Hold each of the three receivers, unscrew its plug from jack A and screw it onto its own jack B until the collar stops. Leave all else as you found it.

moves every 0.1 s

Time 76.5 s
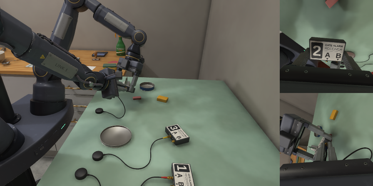C528 R482587432552550569511577437007e420506342 L479592440470587460580500440084e429501475

R499500500528526536500
R499499500522521529500
R499499500511511515500
hold
hold
R499499500500500500510
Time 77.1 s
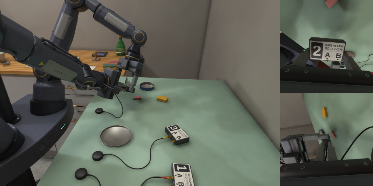C528 R482587433552550569470586460008e422509338 L479592440470587460580500440084e429501475

R499499500500500500507
hold
hold
R499500499499499498500
R499499499489490485500
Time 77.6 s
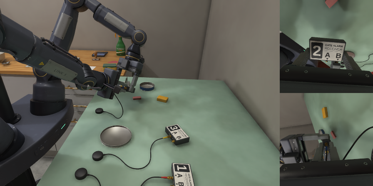C528 R482587432552550569473586457015e422509339 L479592440470587460580500440084e429501475

R499499499478479471500e494494510
R498499499472473463500
R498499499471472462500
R498499499471472462500
R498498498472473463500
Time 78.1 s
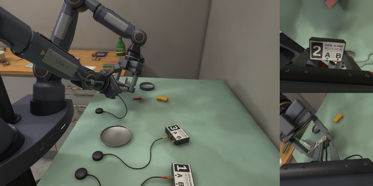C528 R482587432551550570554545428015e418505344 L479592440470587460580500440084e429501475

R495494494479481473500
R490489488486488482500
R486485483490491487500
R484483480491491489500 L499499499
R484481480493493491500 L503500497501503498500
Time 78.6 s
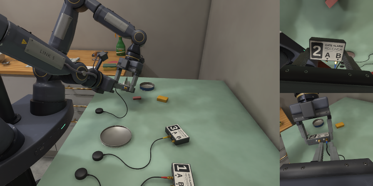C528 R476580425551550569578507437015e409501339 L479592440470587460580500440084e429501475

R485480481495496494500e477497473 L508501495501507496500
R485480482497497496500e479502467 L510501495502509496500
R494483479497501499500e490512458 L512502494502510495500
R508487474497507503500e501520457 L514503492502511494500
R521491472497511506500e508519468 L516503491503513493500
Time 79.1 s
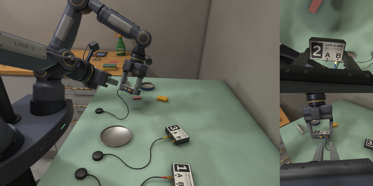C528 R475572413555554564575502434015e401504321 L486593437471591469567496426084e434503472

R530500476497512508500 L518503491503514492500
R536507480496513509500 L519503491503515492500
R537511481495514510500 L520503491503516492500
R537512480494514512500 L521503490503516492500
R534513480494513512500 L520503490503516492500
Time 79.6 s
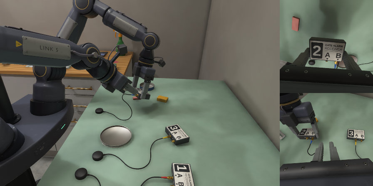C528 R495577402556570544556508418015e411510319 L497595432478596482542493409084e441506466

R532514480493512513500 L520504490504516492500
R529514481493510513500e530518508 L520503491504515492500
R528515481493509513500 L520503490503516492500
R527515481493509514500 L521503489503516491500
R526514484492508515500 L521504490503516491500
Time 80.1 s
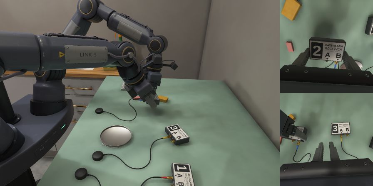C528 R511585391542587525538508408015e427519325 L509598426489599494513495401084e447510459

R524514485492506515500 L521504490503516492500
R524516486491505515500 L522509489503515492500
R524517489491502515500 L522519488503513493500
R524518494491500515500 L519526490502510495500
R521517498492498513500 L513525493501505497500
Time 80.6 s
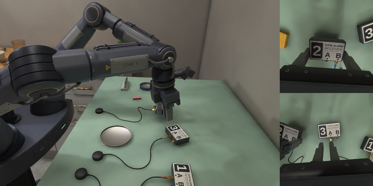C528 R524593386518598510532504405015e444534342 L520606421499600500489500401084e454517453

R517515502493496510500 L507521496
R511510501495497506500 L503516497500500499500
L502512498
R500499499499500500500 L500506499
L499501499
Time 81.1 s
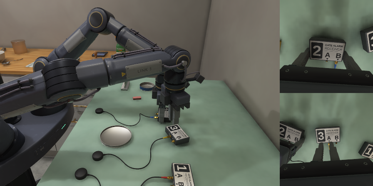C528 R529598387507600503536500407015e451545357 L522614420500600500488500401084e458521451

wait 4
L499500499
hold
hold
R498500499500500500540 L499500499500500500514
R498500499500500500540
R498499499500500500540
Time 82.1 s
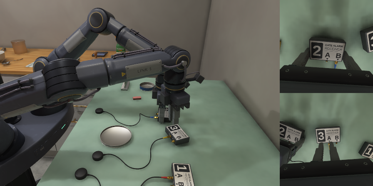C528 R529598387507600503536500407016e451545357 L522614420500600500488500401084e458522451

R499499500500500499540
R499499500500500499540
R498499499500500500540
R498499499500500500540
R498499500500500500532
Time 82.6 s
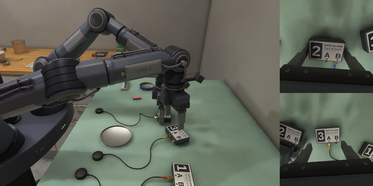C528 R529598387508600503536500407086e451545356 L522614420500600500488500401098e458522450

hold
hold
L497496500
L491485501
R498500499500500499500 L485472501499501499500
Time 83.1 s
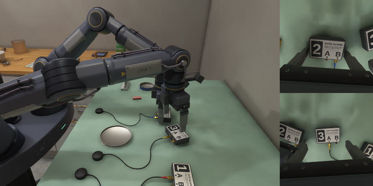C528 R529598387508600503536500407104e451545357 L521612420500600500488500401098e457520451

L480462499497503498500
L478461495495505498500
L480468491492509497500
L484477488490512495500
L486483486489512493500
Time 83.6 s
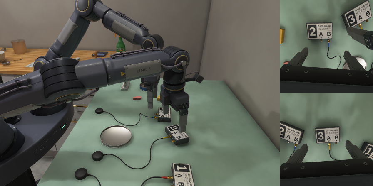C528 R529598387508600503536500407104e451544356 L512596417504599490477492403098e444508460

L487485484489512493500
L487485484489512492500
L488485484488511491500
L488485484488511490500
L488486485489510490500
